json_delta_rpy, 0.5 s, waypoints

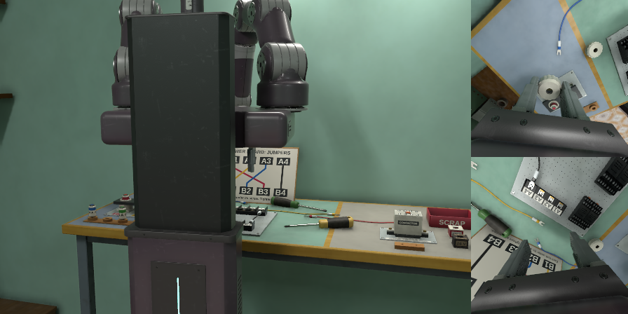R 386 -16 138, 0 0 -100, -61 80 0, 72. L 423 279 151, 0 -1 -100, -75 -66 0, 41. Base. Camera -1134 -322 416, 97 20 -15, 20 -98 -1

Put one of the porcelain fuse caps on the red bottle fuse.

{"right": {"position": {"x": -0.5, "y": 0.2, "z": 0.1}}, "left": {"position": {"x": -0.5, "y": 0.3, "z": 0.2}, "rotation": {"roll": 0.0, "pitch": -0.1, "yaw": 0.0}, "grip": 0.33}, "base": {"forward": -16.4, "left": -14.2, "turn_left": 14.5}}
